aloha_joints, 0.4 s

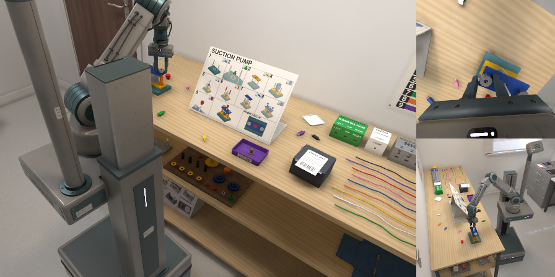R joints 97 42 45 93 -33 60 -168, 276 -497 121, 0 1 -100, 81 59 1, 35. Torso joints 501. Base. Camera -739 370 751, 49 -62 -62, -75 -66 7
[1.696, 0.733, 0.792, 1.626, -0.576, 1.046, -2.927, 0.32, 0.501, 0.000, 0.000, 0.000]

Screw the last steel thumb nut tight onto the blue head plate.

[1.694, 0.733, 0.790, 1.626, -0.574, 1.045, -2.919, 0.00, 0.501, 0.000, 0.000, 0.000]
